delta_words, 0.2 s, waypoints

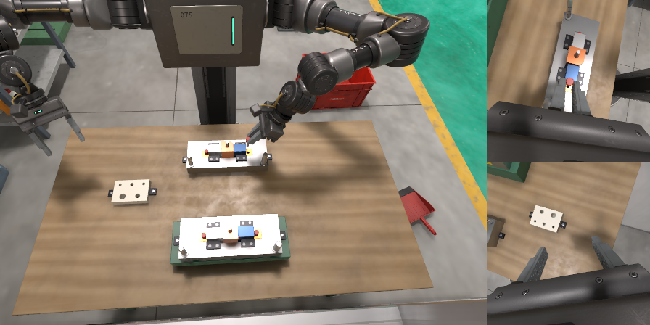R -483 642 415, 28 86 -42, -83 0 -55, 80. L 49 697 485, -53 85 -4, -7 1 100, 12. Camera 836, 3 87 49, 100 -3 0

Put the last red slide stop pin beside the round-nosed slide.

R left 1 close 1 L right 16 down 31 away 10 cw 1 close 12
